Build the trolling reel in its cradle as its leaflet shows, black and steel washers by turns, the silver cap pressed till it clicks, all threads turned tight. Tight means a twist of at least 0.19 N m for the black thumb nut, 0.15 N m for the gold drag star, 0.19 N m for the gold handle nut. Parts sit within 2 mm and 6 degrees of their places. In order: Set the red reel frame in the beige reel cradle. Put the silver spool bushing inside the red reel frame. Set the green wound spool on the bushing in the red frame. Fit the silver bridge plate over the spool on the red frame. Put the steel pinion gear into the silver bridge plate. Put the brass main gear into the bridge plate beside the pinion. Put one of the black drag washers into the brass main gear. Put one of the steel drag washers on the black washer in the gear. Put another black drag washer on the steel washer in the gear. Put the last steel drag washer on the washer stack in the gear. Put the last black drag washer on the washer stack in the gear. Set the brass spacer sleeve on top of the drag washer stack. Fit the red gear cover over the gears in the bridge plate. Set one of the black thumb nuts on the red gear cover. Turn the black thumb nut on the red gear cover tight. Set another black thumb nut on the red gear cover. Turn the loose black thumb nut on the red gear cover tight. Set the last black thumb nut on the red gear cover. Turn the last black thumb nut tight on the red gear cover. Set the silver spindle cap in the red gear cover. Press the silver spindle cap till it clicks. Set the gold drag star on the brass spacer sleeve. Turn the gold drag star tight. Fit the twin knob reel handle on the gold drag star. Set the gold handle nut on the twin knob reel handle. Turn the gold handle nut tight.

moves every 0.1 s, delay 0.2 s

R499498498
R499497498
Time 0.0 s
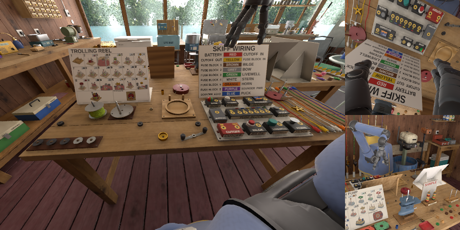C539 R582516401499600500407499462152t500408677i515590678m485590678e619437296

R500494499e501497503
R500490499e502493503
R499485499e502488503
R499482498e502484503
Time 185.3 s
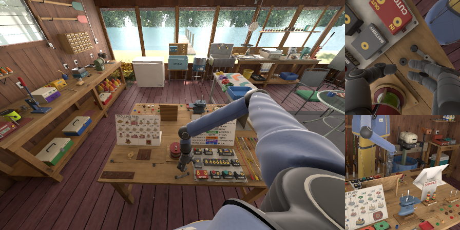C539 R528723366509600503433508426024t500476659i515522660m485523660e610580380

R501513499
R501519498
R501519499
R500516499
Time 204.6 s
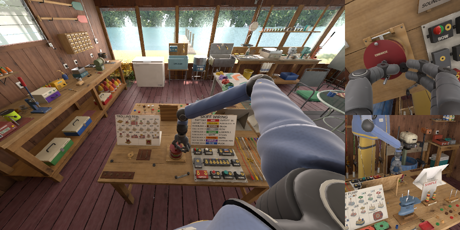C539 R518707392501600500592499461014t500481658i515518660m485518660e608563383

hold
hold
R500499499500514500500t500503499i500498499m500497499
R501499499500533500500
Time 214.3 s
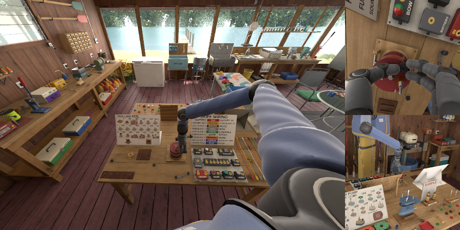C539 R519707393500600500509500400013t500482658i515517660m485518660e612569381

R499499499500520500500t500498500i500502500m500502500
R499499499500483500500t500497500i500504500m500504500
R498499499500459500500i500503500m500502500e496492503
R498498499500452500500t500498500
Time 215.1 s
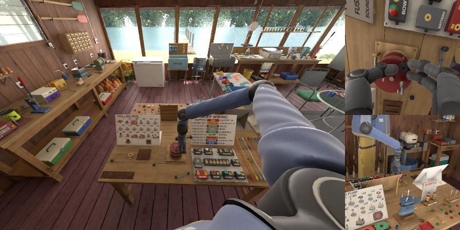C539 R519707392500600500517500402020t500479658i515520660m485521660e612569381

R499499498500452500500t500505501i500495501m500495500
R499499498500453500500t500505500i500495500m500495500e494492503
R499498499500480500500t500502499i500498499m500498499
R500498499500517500500t500501498i500499498
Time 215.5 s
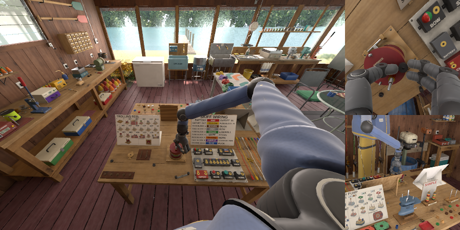C539 R518707392501600500577500436017t500480659i515519661m485519660e609566382

R500499499500541500500t500504498i500497498m500496498
R501499499500548500500e507510496
R500499499501549500500i500497499
R500499499501549500500t500504498m500495498
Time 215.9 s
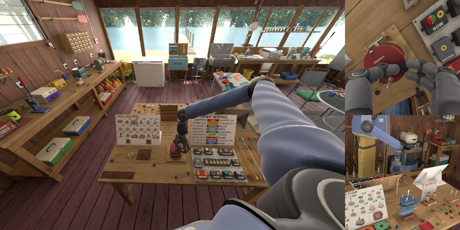C539 R518707392501600500571499430013t500482658i515517659m485517660e610566382

R500499499500548500500t500505498i500496499e504509497
R500499499500548500500
R500499499500548500500t500502499i500498499m500498499
R500500498500547500500t500499500i500501500m500501500
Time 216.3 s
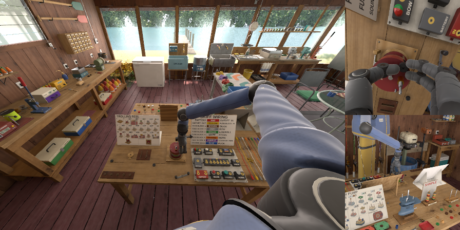C539 R519707393500600500509500400013t500482658i515517660m485517660e612569381

R499500498500521500500t500498500i500502500m500502500e501504499
R499499499500483500500t500496500i500504500m500504500
R498498499500459500500
R498498499500452500500e495492503
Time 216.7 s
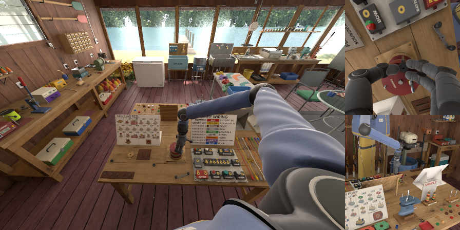C539 R519707392500600500455500411014t500481658i515517660m485518660e613572380

R498499499500451500500
R499499498500451500500
R499498498500452500500e495491503
R499498498500452500500t500503500i500499500m500498500
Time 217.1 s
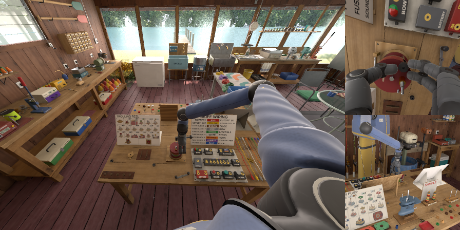C539 R518707393500600500517500401021t500478658i515521660m485521660e611569381

R499498499500452500500t500506500i500495500m500495499
R499499498500453500500m500495500
R499498498500466500500t500499500i500499500m500499500
R500499498500484500500t500501499i500500499m500498499e498497501
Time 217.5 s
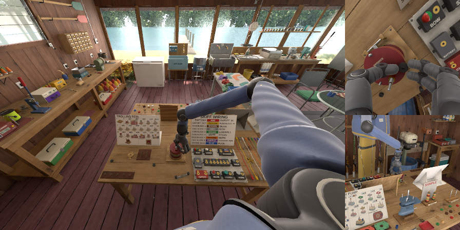C539 R518707392501600500576499435016t500481658i515519660m485519660e609565383

hold
Rt500503499i500499499m500498499
Ri500498500
R500499499501514500500t500503499m500497499
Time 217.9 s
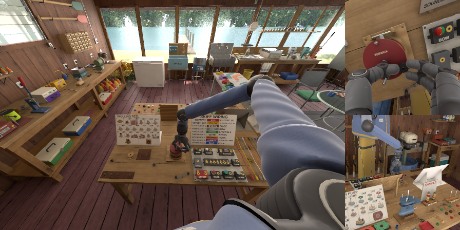C539 R518707392501600500593499463013t500482658i515517659m485518660e608563383

R500499499501533500500
R500499499500545500500t500504498i500497499m500496498e506508497
R500499499500549500500t500505498m500495498
R500499499500549500500
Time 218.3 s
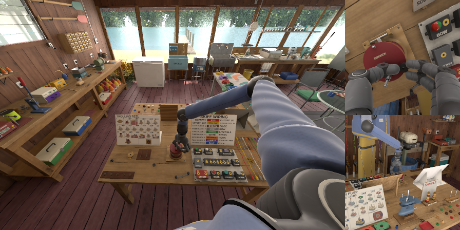C539 R518707392501600500583500444013t500482658i515517660m485518660e609565383

R500499499500548500500t500506497i500496498m500494497
R500499499500548500500e504509497
R500499498501548500500
R500499498501548500500t500503499i500498499m500497499
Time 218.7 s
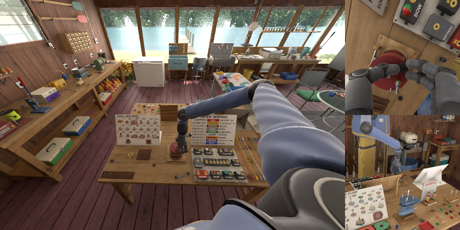C539 R518707393500600500526500404013t500482658i515517660m485518660e612569381

R500499498500547500500t500499500i500501500m500501500e506509496
R499499499500520500500t500498500i500502500m500502500
R499499499500483500500t500497500i500504500m500504500
R498499499500459500500t500497500m500503500
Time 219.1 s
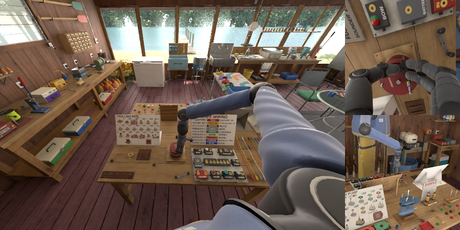C539 R519707392500600500459500409013t500482658i515517660m485518660e614572380

R498498499500452500500e496491503
R498498499500452500500t500498500
R499498498500452500500
R499498498500452500500e495491503
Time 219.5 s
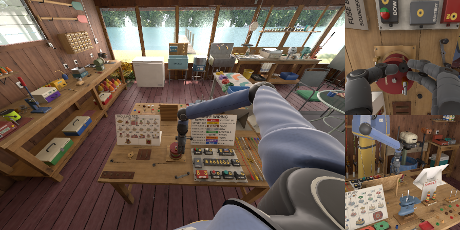C539 R518707393500600500500500400020t500479658i515520660m485521660e612570381

R499498498500451500500t500502500i500499500m500498499
R499498499500451500500t500505500i500495500m500495499
R499499498500453500500m500495500
R499499498500480500500t500501500i500499500m500499500e499496501
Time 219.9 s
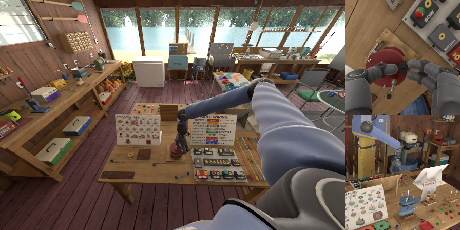C539 R518707392500600500564500423020t500478658i515520660m485521660e610566382

R500499499500517500500t500503498i500498499m500498499
R500499499500541500500t500509495i500493496m500493496
R500499499501548500500t500513492i500489494m500489494e507511496
R500499499501549500500
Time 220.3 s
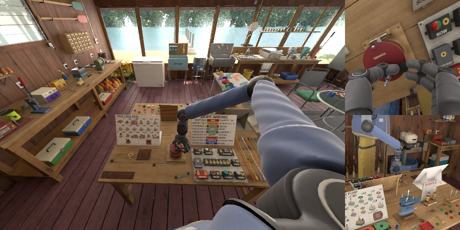C539 R518707392500600500582500443013t500482658i515517660m485518660e609565383

R500499499500549500500t500514492i500488494m500488494
R500499499500549500500t500513493e504509497
R500499498500548500500t500511494i500490495m500490495
R500499498500548500500t500505497i500495498m500495498
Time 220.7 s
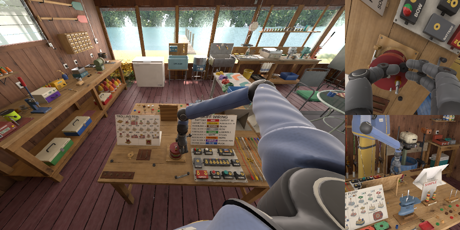C539 R518707393500600500526500404013t500482658i515517660m485518660e612569381

R500499498500547500500t500499500i500501500m500501500e504508497
R499499499500521500500t500498500i500502500m500502500
R499499499500483500500t500497500i500504500m500504500
R498499499500458499500t500497500i500503500m500502500
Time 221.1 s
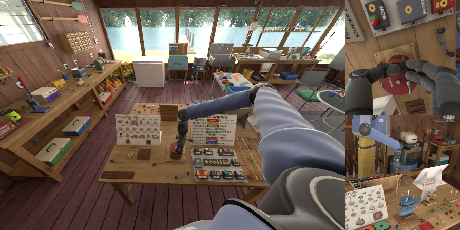C539 R519707392500600500459500409013t500482658i515517660m485518660e613572380

R498498499500452499500t500497500m500501500
R498498499500452500500e496491503
R500499498500452500500t500499501
R500498498500452500500
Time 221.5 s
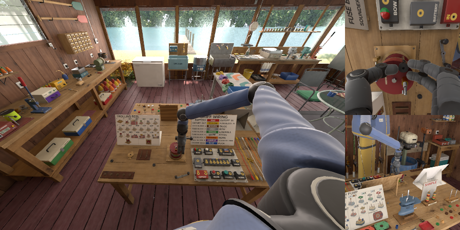C539 R518707393501600500500500400019t500479658i515520660m485520660e612570381

R499498498500452500500t500502500i500499500m500499500e495491503
R499498498500452500500t500506500i500495500m500495500
R499498498500453500500t500505500
R499499498500479500500t500499500i500500501m500499500
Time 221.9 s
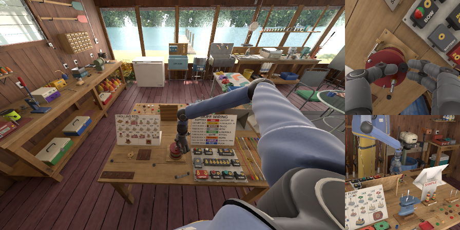C539 R518707392501600500564500423020t500478659i515520660m485520660e610566382

R500499499500517500500t500501499i500500499m500499499
R500499499500541500500e505509497
R500499499500548500500t500503499i500498499m500498499
R500499499500549500500t500503499e505508497
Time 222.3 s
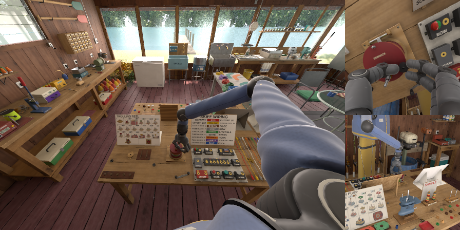C539 R518707392501600500582500443014t500481658i515518660m485517660e610565383

R500499499500549500500t500503499i500497500m500497499
R500499499501548500500t500504498i500497499
R500499499501548500500m500496499e505511496
R500499499500548500500t500502499i500499499m500498499
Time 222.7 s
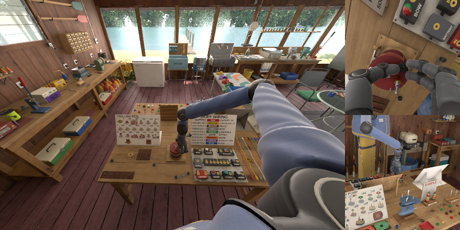C539 R518707392500600500526500404013t500482658i515517659m485517660e611568381

R500499499500547500500t500499500i500501500m500501500e504508497
R500499499500521500500t500498500i500502500m500502500
R499499499500483500500t500496500i500503500m500503500
R498499499500459500500t500497500m500503500
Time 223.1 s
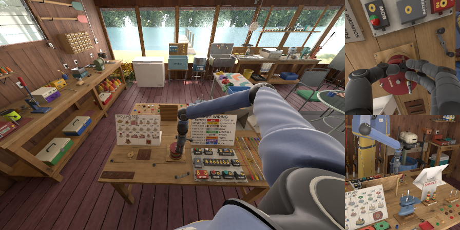C539 R519707393500600500459500409013t500482658i515517659m485518660e613572380

R498499499500452500500i500502500e496492503
R499498499500451500500
R499498499500452500500
R499498498500452500500e496490503
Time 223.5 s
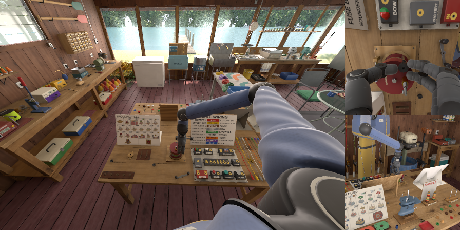C539 R518707392500600500500500400019t500478658i515520659m485521660e612570381

R499498498500452500500t500502500i500499500m500498500
R499498498500452500500t500505500i500496500m500495500
R499499498500453500500e495491503
R499498498500466500500t500500501i500499500m500499500
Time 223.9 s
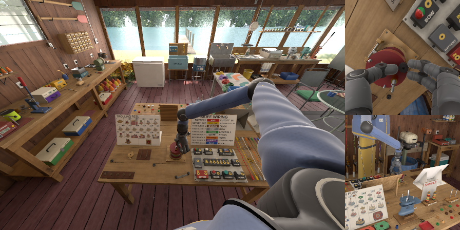C539 R518707393500600500564500423019t500479658i515520660m485521660e610566382

R500499498500484500500t500501499i500500499m500499499
Ri500499499m500498498
R500499499t500502499i500498500m500498499
hold
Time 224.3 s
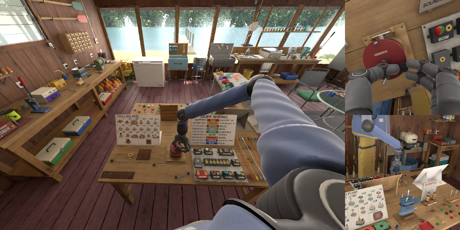C539 R518707392500600500592499462014t500481658i515518659m485518660e608563383

R500499499501514500500
R500499499501533500500t500503499m500498499
R500499499500545500500m500497499
R500499499500548500500t500504499i500498499e504510497
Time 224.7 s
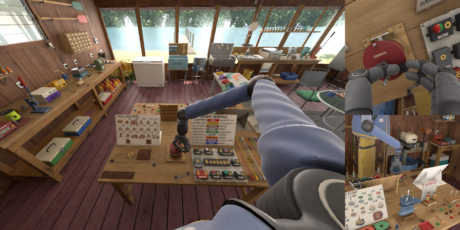C539 R518707392500600500587500450013t500482658i515517660m485517660e609564383

R500499499500548500500m500496499
R500499499500548500500t500504498i500497498m500495498
R500499499500549500500t500505498i500496498e504509497
R500499499500549500500
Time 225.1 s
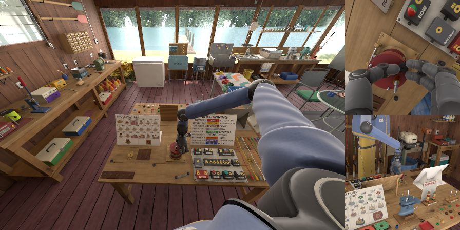C539 R518707392500600500535500406013t500482658i515517660m485518660e611568382

R500499499501548500500t500502499i500498499m500498499
R500499499501547500500t500499500i500501500m500501500
R500499499500520500500t500498500i500502500m500502500
R499499499500483500500t500496500i500503500m500503500e496496502
